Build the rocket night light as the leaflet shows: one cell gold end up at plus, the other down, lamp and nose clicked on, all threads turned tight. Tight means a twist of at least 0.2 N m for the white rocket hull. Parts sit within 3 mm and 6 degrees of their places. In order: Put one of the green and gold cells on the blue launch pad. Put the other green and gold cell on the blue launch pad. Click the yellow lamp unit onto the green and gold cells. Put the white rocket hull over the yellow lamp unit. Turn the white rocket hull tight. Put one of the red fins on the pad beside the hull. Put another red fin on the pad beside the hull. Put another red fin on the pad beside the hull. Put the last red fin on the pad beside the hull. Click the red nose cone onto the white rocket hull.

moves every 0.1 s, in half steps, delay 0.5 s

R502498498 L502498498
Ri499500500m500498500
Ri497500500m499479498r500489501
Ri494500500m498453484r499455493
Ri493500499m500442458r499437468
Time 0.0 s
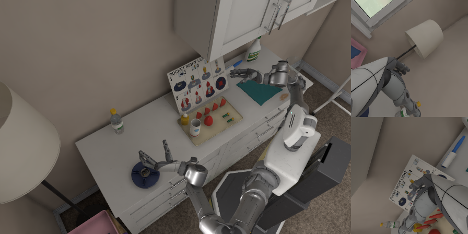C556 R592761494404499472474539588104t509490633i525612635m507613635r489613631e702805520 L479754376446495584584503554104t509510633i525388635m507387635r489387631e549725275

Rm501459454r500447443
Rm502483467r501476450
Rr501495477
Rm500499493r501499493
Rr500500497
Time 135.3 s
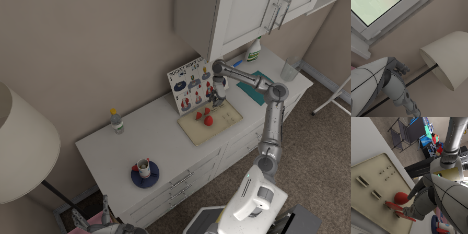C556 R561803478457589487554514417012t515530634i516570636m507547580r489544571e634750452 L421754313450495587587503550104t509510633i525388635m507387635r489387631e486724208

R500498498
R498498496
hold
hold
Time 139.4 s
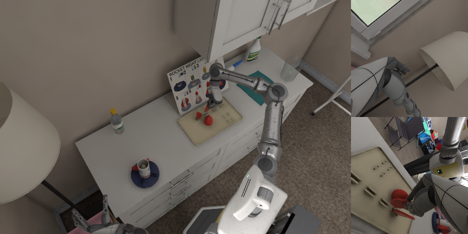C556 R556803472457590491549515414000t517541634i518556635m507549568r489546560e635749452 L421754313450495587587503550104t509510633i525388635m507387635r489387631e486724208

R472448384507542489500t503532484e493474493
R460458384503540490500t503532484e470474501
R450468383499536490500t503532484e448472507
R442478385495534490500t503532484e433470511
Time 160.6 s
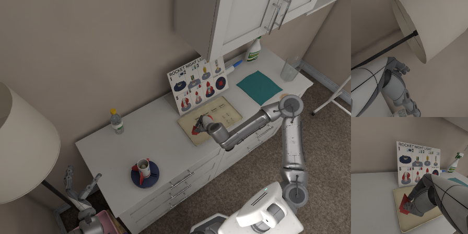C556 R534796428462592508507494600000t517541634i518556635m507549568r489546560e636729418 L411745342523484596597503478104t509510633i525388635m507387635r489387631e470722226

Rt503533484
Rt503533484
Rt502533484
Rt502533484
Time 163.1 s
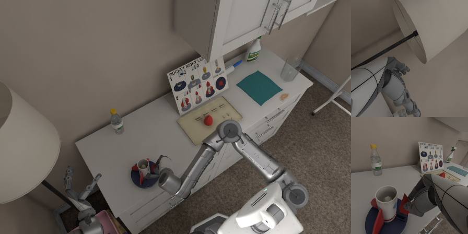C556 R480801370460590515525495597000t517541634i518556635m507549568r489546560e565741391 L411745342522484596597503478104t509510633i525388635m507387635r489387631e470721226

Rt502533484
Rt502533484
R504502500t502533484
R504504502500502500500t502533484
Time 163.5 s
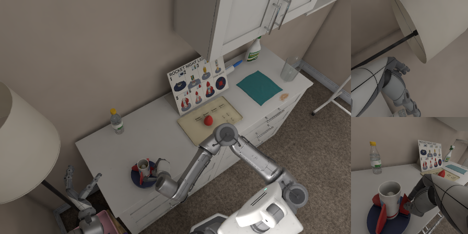C556 R478805370460590516527494596000t517541634i518556635m507549568r489546560e561743387 L411745342522484596597503478104t509510633i525388635m507387635r489387631e470722226

R504506504t502533484
R504508502500502500500t502533484
R504510500t502533484
R502508500t502533484
R502504500t502533484
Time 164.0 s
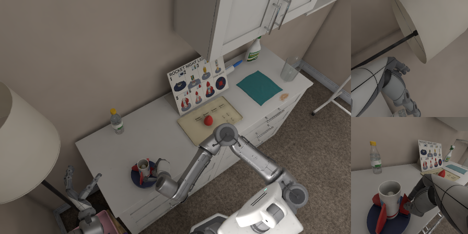C556 R478805370460590516527494596000t517541634i518556635m507549568r489546560e561743387 L411745342522484596597503478104t509510633i525388635m507387635r489387631e470722226

R504502500t502533484
R506500497t502533484
R506498497t502533484
R506498499t502533484
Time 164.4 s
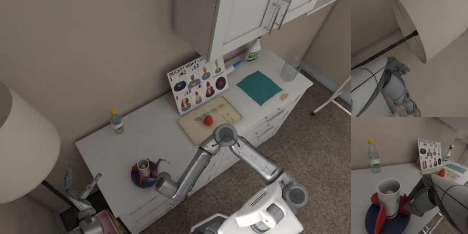C556 R478808370461590517528494596000t517541634i518556635m507549568r489546560e561744388 L411745342522484596597503478104t509510633i525388635m507387635r489387631e470722226

R502500500500500498500t502533484
R498502500499500494500t502533483
R496504500497500490500t502533483
R494504501497500488500t502533484
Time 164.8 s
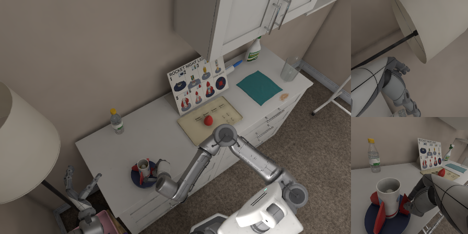C556 R479808370461590517528494596000t517541634i518556635m507549568r489546560e560745388 L411745342522484596597503478104t509510633i525388635m507387635r489387631e470722226

R494506501497500488500t501533484
R494506501499500490500t501533484
R498506500499500494500t501533484
R502506500t501533484
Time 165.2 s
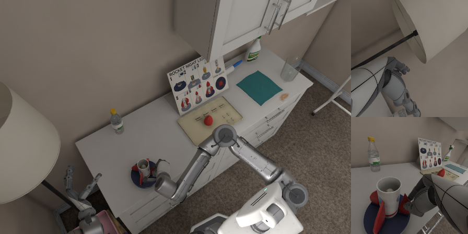C556 R478809371463592516528494596000t517541634i518556635m507549568r489546560e560745387 L411745342522484596597503478104t509510633i525388635m507387635r489387631e470722226

Rt501533484
R502504500t501533484
Rt501533484
Rt501533484
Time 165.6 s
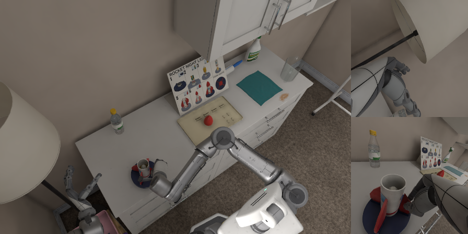C556 R477811371471595515527494596000t517541634i518556635m507549568r489546560e558746385 L411745342522484596597503478104t509510633i525388635m507387635r489387631e470722226

R502498500t501533484
Rt501533484
Rt501533484
Rt501533484
Rt501533484
R502500500500502500500t500519493i504481492
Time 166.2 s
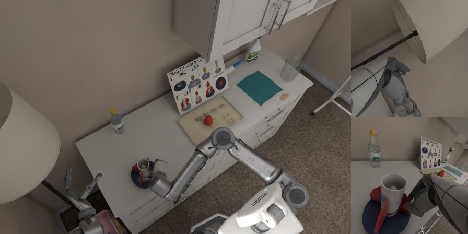C556 R477811371471595514527494596000t517541634i518556635m507549568r489546560e557747385 L411745342523484596597503478104t509510633i525388635m507387635r489387631e470722226

R504504500500504500500t500502499i500498499
R504506498500504500500t500499500i500501500
hold
Rt500499500i500500499
Ri500501500
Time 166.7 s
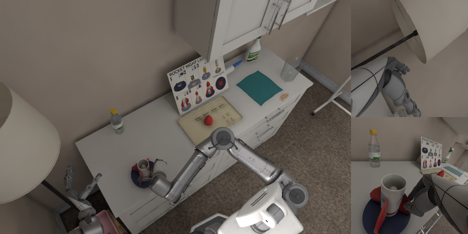C556 R477811371471595514527494596000t517541634i518556635m507549568r489546560e558747385 L411745342522484596597503478104t509510633i525388635m507387635r489387631e470722226

Rt499496500i499504500
Rt499492500i499511500m500498504r500498505
Rt499492500i499511500m500499504r500497507
Rt499496500i499507500m500499508r500498508
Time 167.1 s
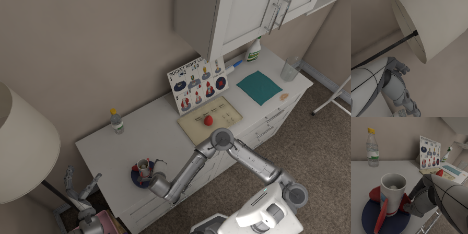C556 R477812371472595515529494595000t517539634i518559636m507549568r489546560e557747384 L411745342522484596597503478104t509510633i525388635m507387635r489387631e470722226

Rm500500505r500499506
R504492500t500501500r500500504
R506482497m500500502e499482492
R510468495m500500502e503468490
R514452495m500500502r500500501e509452487
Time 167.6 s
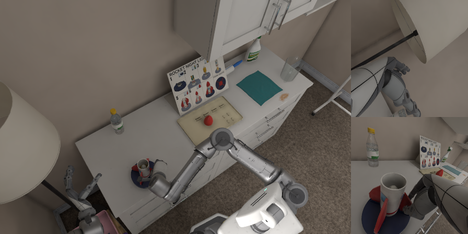C556 R477812371472595515529494595011t515531634i517569635m507547572r489544566e557747384 L411745342522484596597503478104t509510633i525388635m507387635r489387631e470722226

R514446495m499500502e511454489
R512456495m499500502
R508472497m500500502
hold
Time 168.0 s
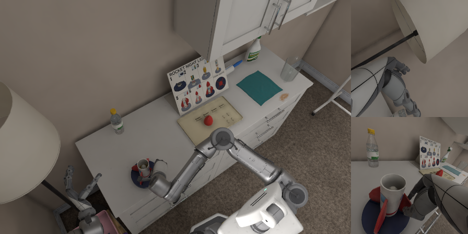C556 R477810371472595515529494595011t515531634i516570635m507547576r489543571e558743383 L411745342523484596597503478104t509510633i525388635m507387635r489387631e470721226

hold
hold
hold
Rt500499500i500501500m500500501
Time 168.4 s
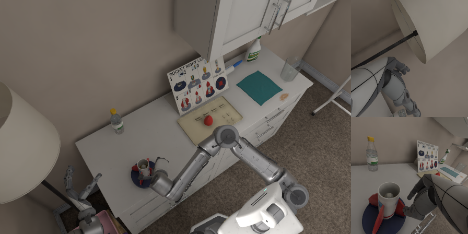C556 R479801370472595515529494595010t515531634i516570635m507547578r489543571e560737382 L411745342523484596597503478104t509510633i525388635m507387635r489387631e470722226

Rt498492502i500511502m499501511
Rt496477503i502525503m498512534
Rt494466500i505534500m497540549
Rt495468497i507529497m499560541
Ri507518497m502546520
Rm502526503
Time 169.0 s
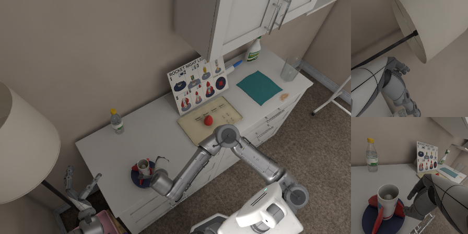C556 R479800370472595515529494595011t515531634i516570635m507547580r489543571e560736382 L411745342522484596597503478104t509510633i525388635m507387635r489387631e470722226

Rm502512500
hold
Rt500499500
R508496503t501504500i500495500m500494500e502492498
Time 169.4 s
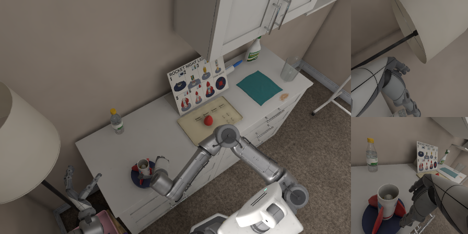C556 R479800370472595515529494595078t510499635i521604637m504583631r489543571e560736382 L411745342522484596597503478104t509510633i525388635m507387635r489387631e470722226

R522494514500498500500t501508501i500492501m500489500e517472504
R541488530498494498500t502511501i500490500m500488500e539462524
R567480549496490498500i501490500m500489500e564466554
R587474565496488496500i500490500m500495500e586472573
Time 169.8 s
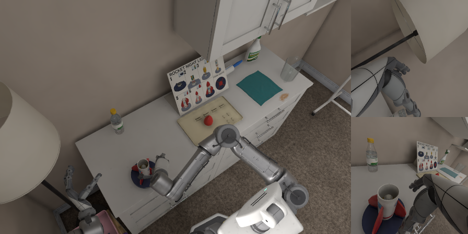C556 R479800370472595515529494595104t509490633i525612635m507612635r489543571e560736382 L411745342522484596597503478104t509510633i525388635m507387635r489387631e470722226

R596472574495488494500t501503498i500496500m500495500e601476578
R597474580496488496500t500502499i500497500e608482573
R595478585498492498500t501504500
R592484591t500503500i500498500m500498500
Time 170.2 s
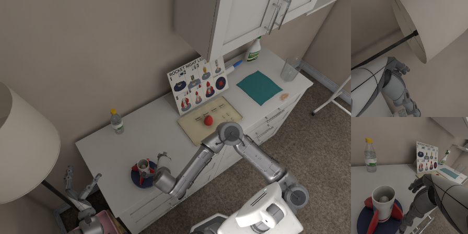C556 R483799373472595514527494596089t510498635i525604636m507602635r489543571e564731385 L411745342523484596597503478104t509510633i525388635m507387635r489387631e470722226

R588492595502502502500t501513500i500494500m500494499r500500498
R585498598503506506500t500502500i500499500m500501500r500501500
R583502600503508506500i500501500m500502500r500500501
R583506600505508506500r500500501
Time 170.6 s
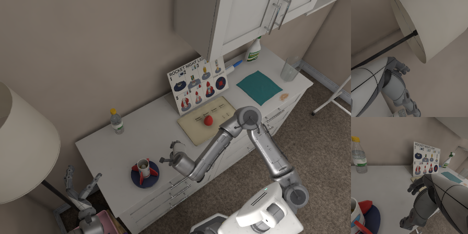C556 R502794388473596509518496598075t511504634i525596635m507595635r489543571e586725401 L411745343523484596597503478104t509510633i525388635m507387635r489387631e470722226

R585510598505510508500
R586514596503510510500
R590518593501508510500
R593522587501506512500e615538504
